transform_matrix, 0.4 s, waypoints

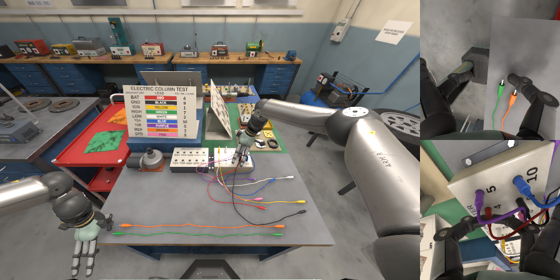R 671 -164 80, 3 25 -97, -96 26 4, 6, tips 0 -14 129, 23 104 128, 0 9 132, -23 103 129. L 260 420 21, -20 -1 -98, 98 0 -20, 60, tips 0 39 137, 23 -102 129, 0 -38 138, -23 -103 129. Base. Head 0 44. Camera 138 2 687, 72 0 -70, 0 -100 0
right matrix: -0.263 -0.964 0.030 0.671 -0.931 0.262 0.254 -0.164 -0.253 0.038 -0.967 0.080; gripper: 0.006; thumb: 0.000 -0.014 0.129; index: 0.023 0.104 0.128; middle: 0.000 0.009 0.132; ring: -0.023 0.103 0.129
left matrix: 0.000 0.979 -0.202 0.260 1.000 -0.001 -0.008 0.420 -0.009 -0.202 -0.979 0.021; gripper: 0.060; thumb: 0.000 0.039 0.137; index: 0.023 -0.102 0.129; middle: 0.000 -0.038 0.138; ring: -0.023 -0.103 0.129
base: 0.000 0.000 0.000
head: -0.001 0.768

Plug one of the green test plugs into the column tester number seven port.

right matrix: -0.263 -0.964 0.030 0.670 -0.931 0.262 0.254 -0.164 -0.253 0.038 -0.967 0.080; gripper: 0.000; thumb: 0.000 0.003 0.117; index: 0.023 0.103 0.128; middle: 0.000 -0.019 0.109; ring: -0.023 0.102 0.130
left matrix: 0.000 0.980 -0.200 0.258 1.000 -0.001 -0.008 0.397 -0.008 -0.200 -0.980 0.018; index: 0.023 -0.102 0.130; middle: 0.000 -0.037 0.139
head: -0.003 0.769
